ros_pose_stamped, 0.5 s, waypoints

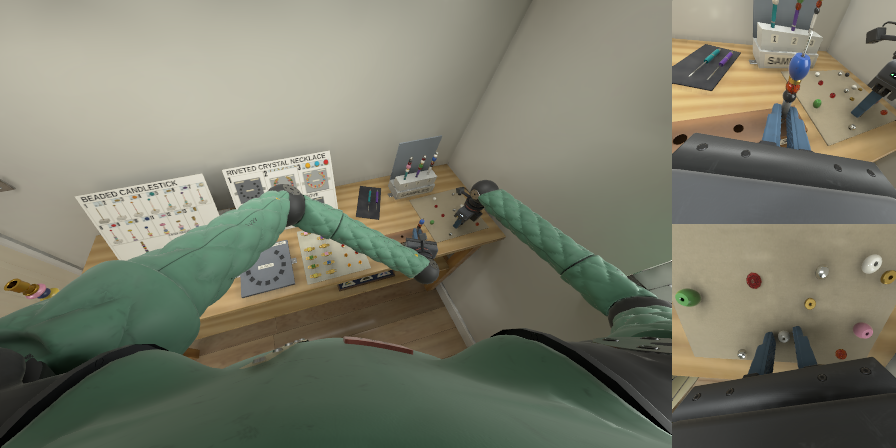R 675 -575 19, 0 0 -100, 53 -85 0, 26. L 604 -355 73, 92 -20 -33, -21 -98 0, 9. Base. Camera 134 -12 848, 56 -2 -83, -4 -100 -1
right_pose: {position: {x: 0.6747, y: -0.5751, z: 0.0190}, orientation: {x: -0.961, y: -0.275, z: -0.001, w: 0.002}}
right_gripper: {position: 0.0258}
left_pose: {position: {x: 0.6040, y: -0.3552, z: 0.0732}, orientation: {x: 0.812, y: -0.087, z: 0.574, w: 0.061}}
left_gripper: {position: 0.0095}
base: {forward: 0.0000, left: 0.0000, turn_left: 0.000}

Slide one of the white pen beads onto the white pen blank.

right_pose: {position: {x: 0.6748, y: -0.5747, z: 0.0171}, orientation: {x: -0.961, y: -0.275, z: -0.001, w: 0.002}}
right_gripper: {position: 0.0125}
left_pose: {position: {x: 0.6035, y: -0.3550, z: 0.0706}, orientation: {x: 0.815, y: -0.088, z: 0.570, w: 0.060}}
left_gripper: {position: 0.0001}
